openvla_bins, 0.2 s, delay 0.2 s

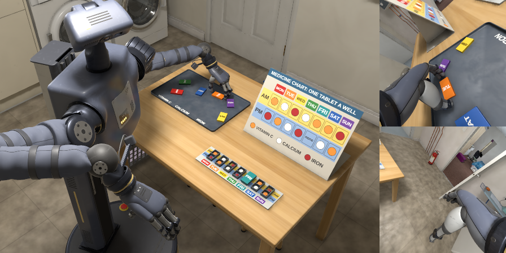R -88 232 1007, 0 74 67, 95 22 -24, 96, tips 15 -12 123, 21 106 124, 4 106 125, -13 107 122, -28 104 102. L 141 -163 1992, 0 74 67, -81 -39 44, 68, tips 15 -5 124, 24 -88 125, 7 -88 125, -10 -40 66, -21 -40 59. Base. Camera 1236, 0 -74 -67

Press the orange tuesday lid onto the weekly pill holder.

128 128 128 128 128 128 255 128 128 128 128 128 128 128 128 128 128 128 128 128 128 128 128 129 128 128 128 128 182 128 128 128 128 128 128 128 128 128 128 128 128 128 128 128 128 128 128
